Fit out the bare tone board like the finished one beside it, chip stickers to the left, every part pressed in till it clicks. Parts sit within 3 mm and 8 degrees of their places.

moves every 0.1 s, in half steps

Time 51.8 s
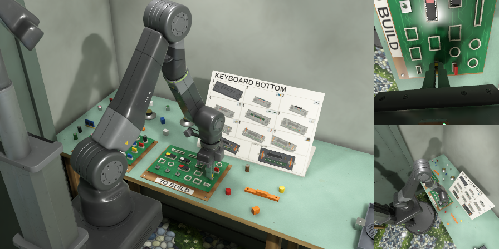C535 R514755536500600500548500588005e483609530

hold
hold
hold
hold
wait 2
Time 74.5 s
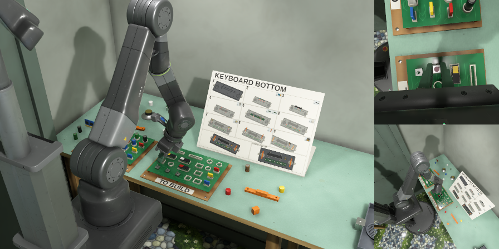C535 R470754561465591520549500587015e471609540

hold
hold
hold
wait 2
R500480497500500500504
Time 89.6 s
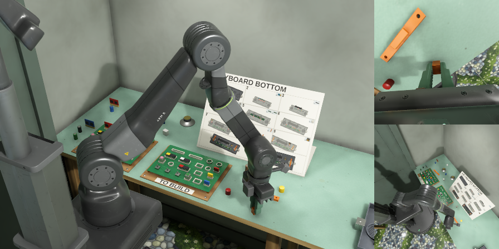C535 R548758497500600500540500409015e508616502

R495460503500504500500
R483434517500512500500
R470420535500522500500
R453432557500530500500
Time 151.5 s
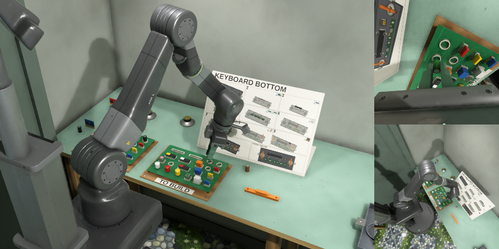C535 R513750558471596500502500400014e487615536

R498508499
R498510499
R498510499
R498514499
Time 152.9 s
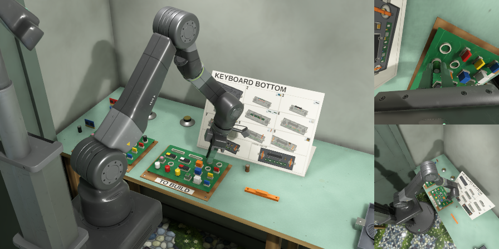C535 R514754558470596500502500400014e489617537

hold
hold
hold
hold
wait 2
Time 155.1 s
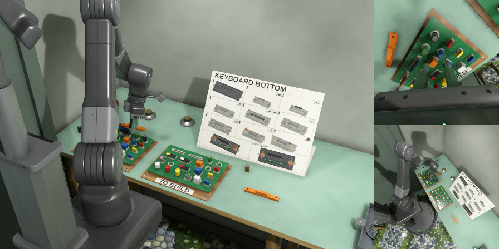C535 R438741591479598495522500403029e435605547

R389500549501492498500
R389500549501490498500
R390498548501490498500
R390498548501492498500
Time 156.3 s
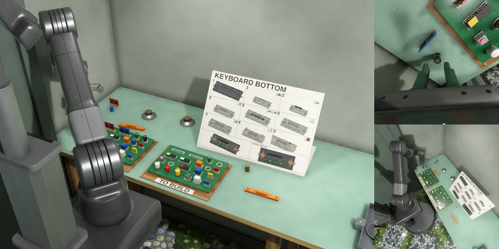C535 R382750616484598494536500407029e401622558

hold
hold
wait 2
R504498495
hold
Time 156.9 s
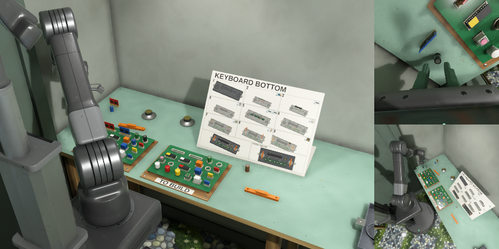C535 R383750616484598494536500407029e401622558

hold
hold
R503512497
R501524496
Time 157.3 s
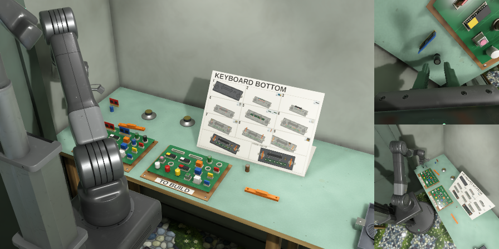C535 R383751616484598494536500407029e401623558

R501528496
R503526497
R503520497
R501510498
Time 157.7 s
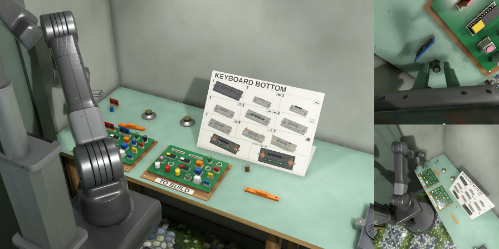C535 R383757615484598494536500407029e400626561

R500502497
R500500497
R500498497500500500471
R501498498
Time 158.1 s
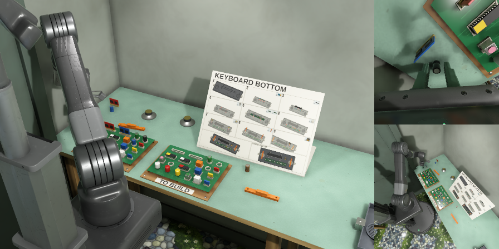C535 R383757615484598494536500407029e400627561

hold
hold
hold
hold
R500478497
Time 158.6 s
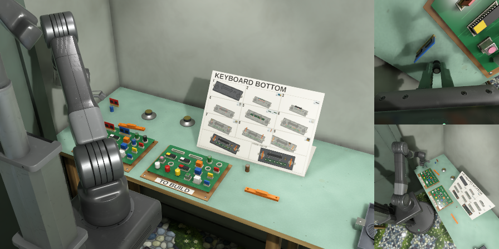C535 R383757615484598494536500407014e400627561

R504454495500498500500
R529426485500494500500
R555416473500490500500
R584432461500488500500
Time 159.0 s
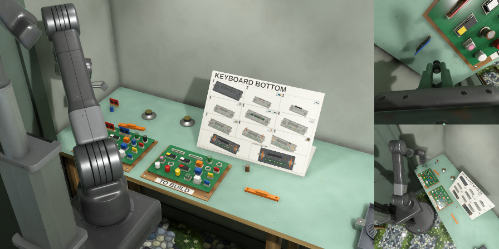C535 R389743613484598493540500408014e406617554

R604462450498488499500
R615484446500486500500
R617494445500484500500
R618500443498484499500
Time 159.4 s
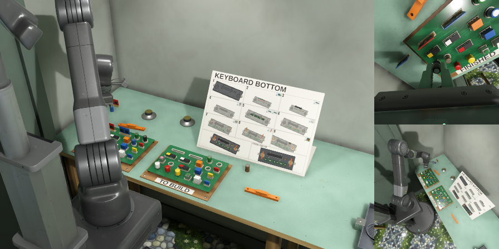C535 R413738602484598492549501413014e419608548

R618500446500482497500
R618500446501482498500
R618498443500482500500
R618498443498482499500
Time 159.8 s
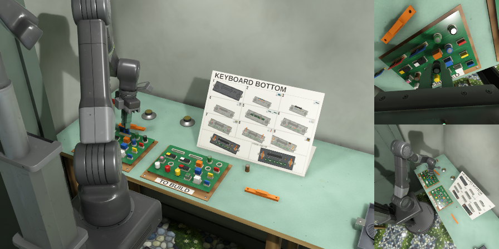C535 R439738590485598490560501420014e432604545

R618498446500482497500
R618500446500482497500
R619500445500480500500
R618500446500480500500
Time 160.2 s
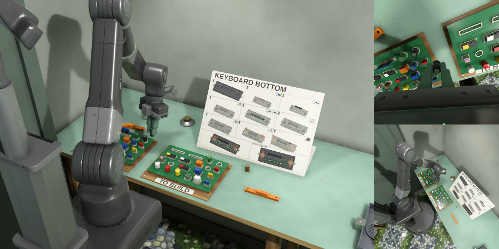C535 R464738579487598488571501429014e446603542

R618500446500482497500
R618500446500484497500
R618498446498484499500
R618500446498484499500
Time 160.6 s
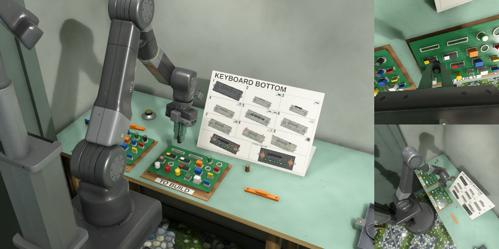C535 R490738567489598486579501439014e461603538

R618502446500484497500
R617510448500486497500
R609520451498488499500
R585536463500490500500
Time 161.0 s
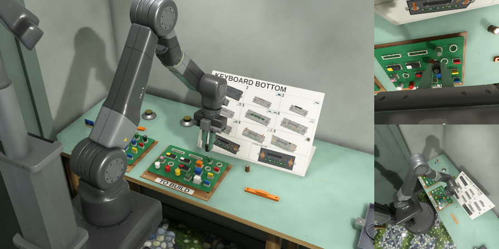C535 R515741556490598485585500448014e476607535

R559546475501492498500
R530542486500494497500
R508530497
R498516499
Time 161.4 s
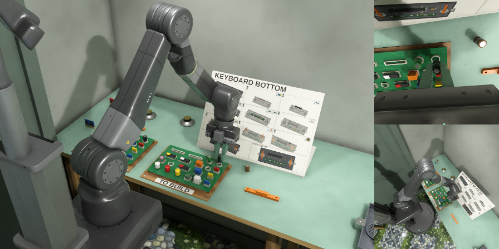C535 R523749553491598485588500452014e484614537

hold
hold
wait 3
R497498500
R496498502
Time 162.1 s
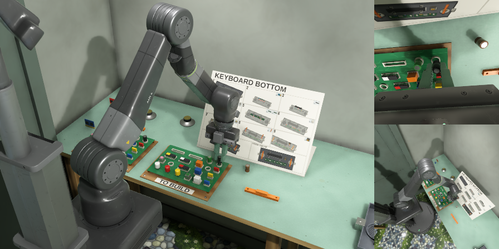C535 R523750553492598485588500452014e484614538

hold
hold
hold
R498504499
R498510499
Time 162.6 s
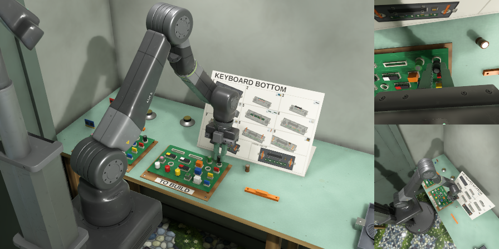C535 R523750553492598485588500452014e484614538

R498512499
R498510499
R498512499
R497516497
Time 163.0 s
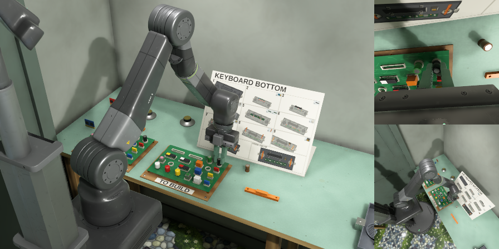C535 R523753553492598485588500452014e486616539

R497516497
R497522497
R497524497
hold
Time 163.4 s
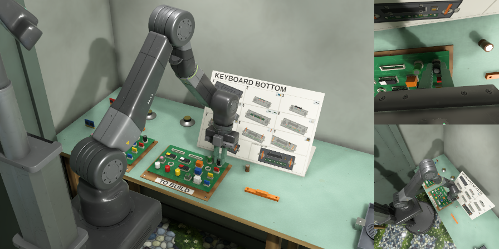C535 R523754553492598485588500452014e486617540

hold
R498510499
R498500499500500500510
R498498499
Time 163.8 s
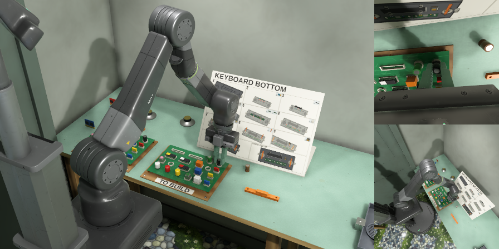C535 R523754553491598484588500452014e486617539

hold
hold
hold
hold
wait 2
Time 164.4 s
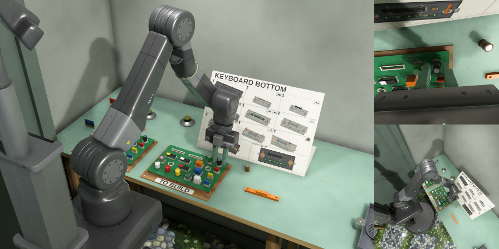C535 R523754553492598484588500452024e486616539

R497478500500500500505
R493458505
R471448525503496500500
R442450548503492500500
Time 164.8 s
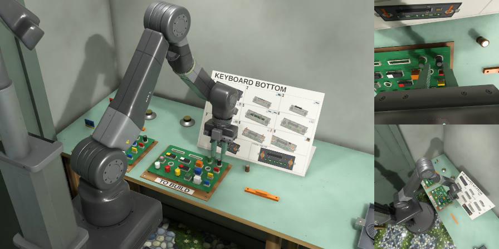C535 R520747555492599485588500453029e481612537

R423464568503492497500
R415482577503492497500
R412494580503490500500
R412498577504488501500
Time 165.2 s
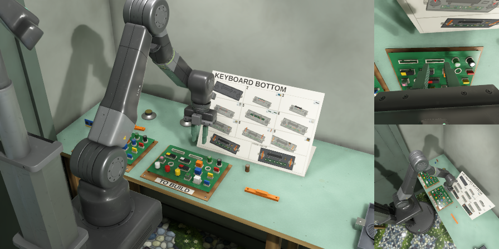C535 R503742571494599486591499459029e467608542

R412498577506488500500
R412498577504488498500
R412500577504488498500
R413500578506488500500
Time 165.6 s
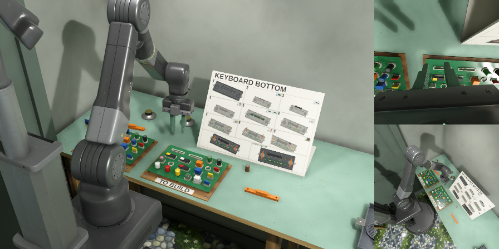C535 R483742588497599488595499468029e454609549

R413498578506486500500
R412500577506486500500
R413500578506486500500
R413498578506488500500
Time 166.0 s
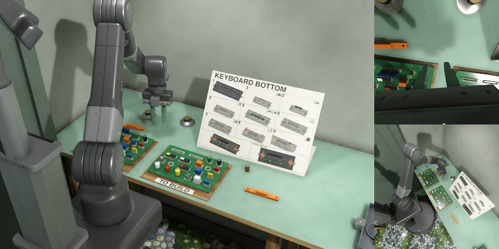C535 R464742606499600492597499478029e442613555

R413498576504488501500
R413498576504486501500
R415500577506486500500
R413500578506488500500
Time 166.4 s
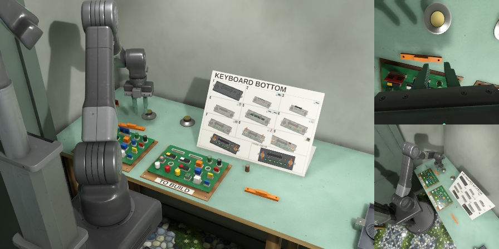C535 R445742623500600495599499488029e431618561

R413498578504488501500
R415498577504488501500
R415502577506490500500
R416506575506490500500
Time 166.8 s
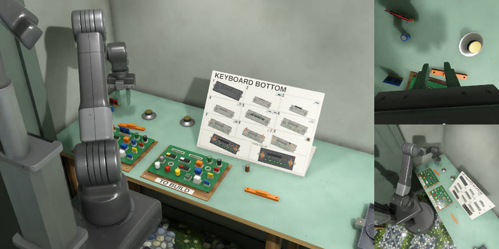C535 R426742641501600498600499496029e420628568

R421516569504492501500
R433528559503494503500
R457532537502496501500
R481528516503496500500
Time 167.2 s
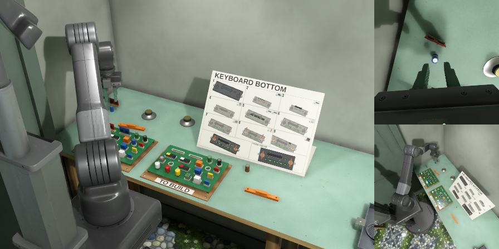C535 R411748653500600499600500501029e413641574

R496514502
R500504497
hold
hold
hold
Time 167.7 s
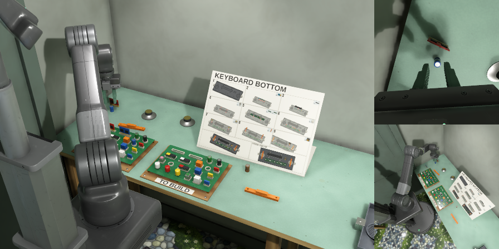C535 R411750654500600500600500502029e412642575

hold
R503496497
hold
R503498497
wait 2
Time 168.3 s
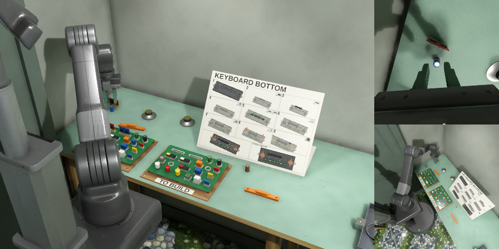C535 R411750654500600500600500502029e412642575

R501510496
R502522494
R501528496
R500526497
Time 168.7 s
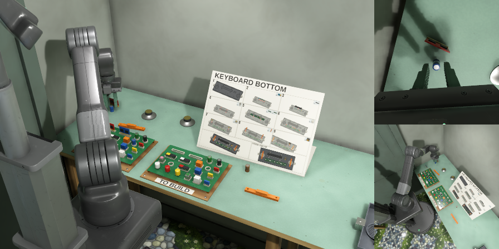C535 R411755654500600500600500502029e412644576

R500518497
R500510497
hold
R501500498
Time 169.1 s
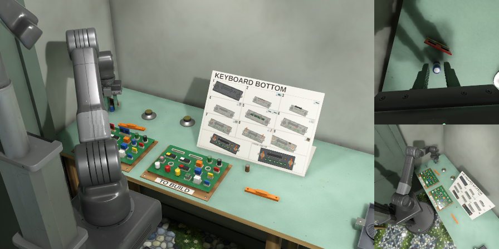C535 R411757653500600500600500502029e412646577

R501498498500500500471
hold
hold
hold
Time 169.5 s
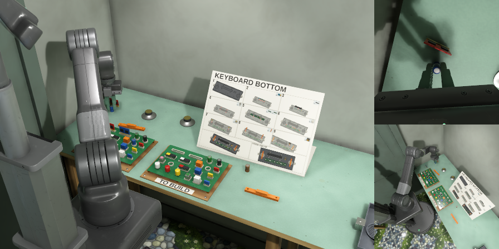C535 R411757654500600500600500502015e412646577

hold
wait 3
R501478496
R504454493
R520428477500496500500
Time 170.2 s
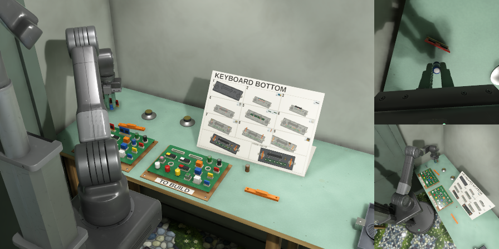C535 R411753653500600500600500502014e412643575

R538416459500492500500
R561432436500492500500
R578460419500490500500
R584482412499488502500
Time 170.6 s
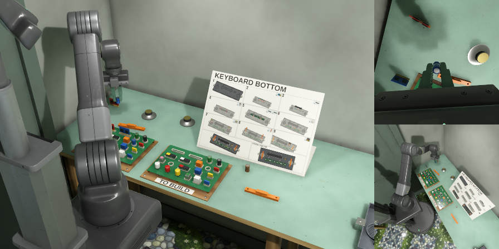C535 R424739641500600501600500509014e420625566

R584492409499488502500
R586498407498488499500
R586498407500488497500
R584498409500488500500
